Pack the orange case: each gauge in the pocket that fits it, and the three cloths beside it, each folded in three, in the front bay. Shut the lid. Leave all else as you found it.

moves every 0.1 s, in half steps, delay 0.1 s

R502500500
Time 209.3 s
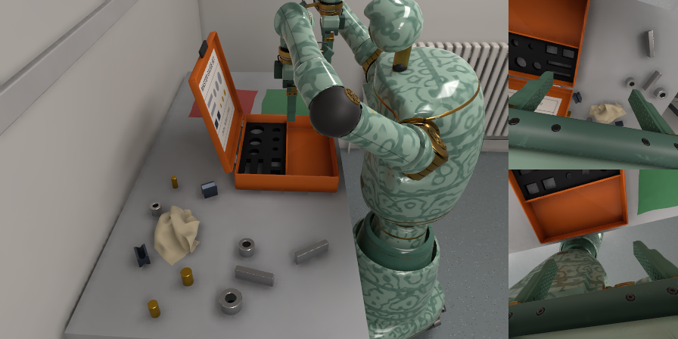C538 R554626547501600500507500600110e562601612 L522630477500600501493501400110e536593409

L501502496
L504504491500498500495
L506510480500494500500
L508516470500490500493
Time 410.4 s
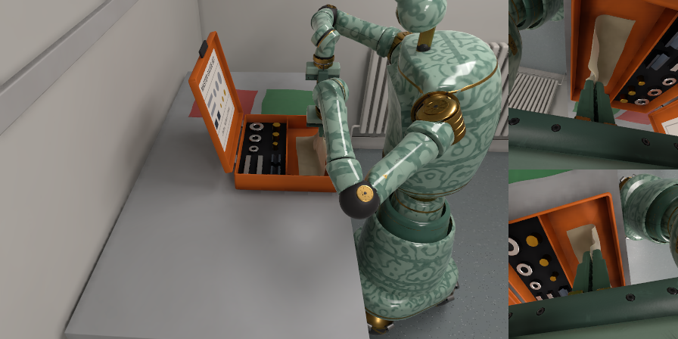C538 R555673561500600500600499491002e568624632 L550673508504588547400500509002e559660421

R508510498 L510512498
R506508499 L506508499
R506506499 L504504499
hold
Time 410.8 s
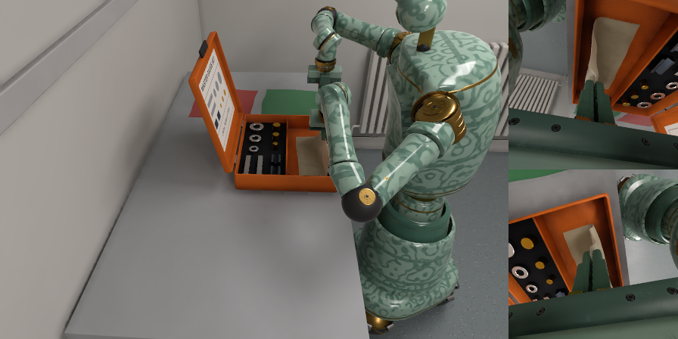C538 R557675561500600500600500491002e567626633 L552675508504588547400500509002e560661420

L502500500
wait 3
R498500500 L500500500
R496500501 L498500500
R494502501 L494504501
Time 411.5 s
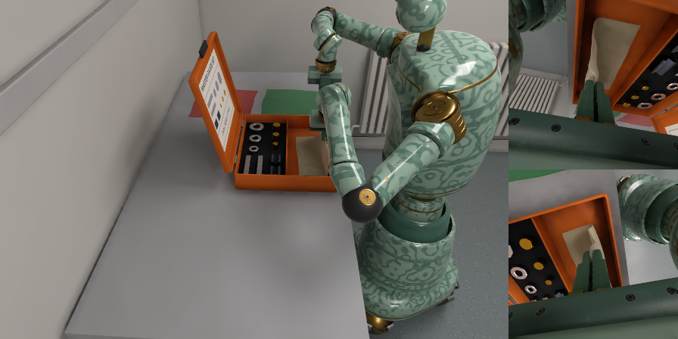C538 R557676561501600500600499491002e567626633 L552676508504588547400500509002e560662420

R490504502 L490506502
R486508501 L488508500
R482508502500500502500 L486508501
R480508500 L484508501
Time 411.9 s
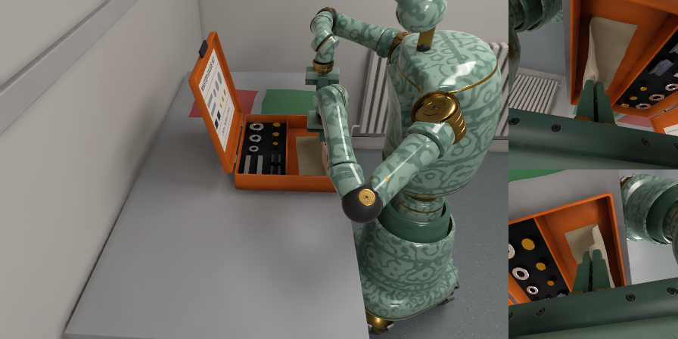C538 R555677561501600500600499491002e567626633 L550677508504588547400500509002e561662420

R480508502 L482508502
R480510502 L482510502
R480508502 L482510502
R482508500 L484510501
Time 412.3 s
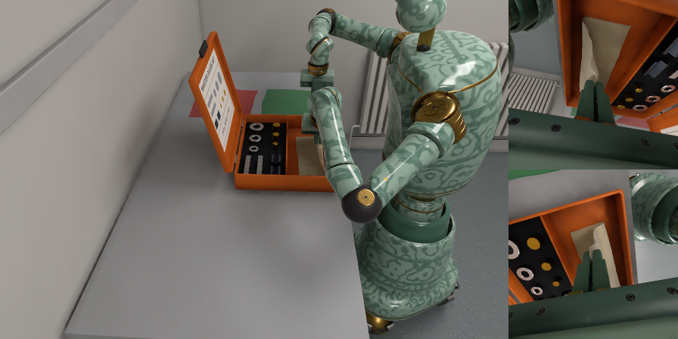C538 R550679562500600500600500491002e567627632 L547679508504588547400500509002e560663420

R482510502 L484510501
R482512502 L484512501
R482512502 L484514501
R484512501 L484514501
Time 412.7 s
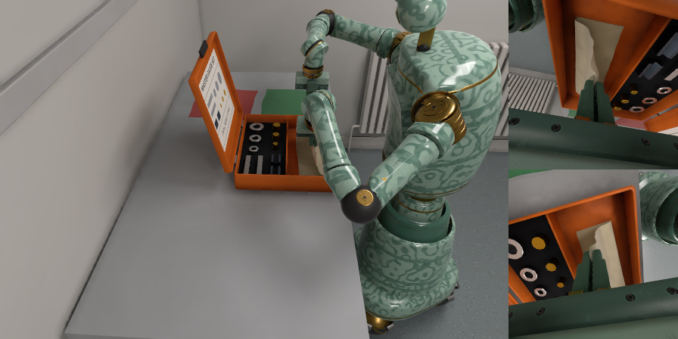C538 R546681562500600500600500491002e566628632 L543681509504588547400500509002e560663421

R484514501 L484514501
R484514501 L486514501
R484516501 L486516501
R486516501 L486516501
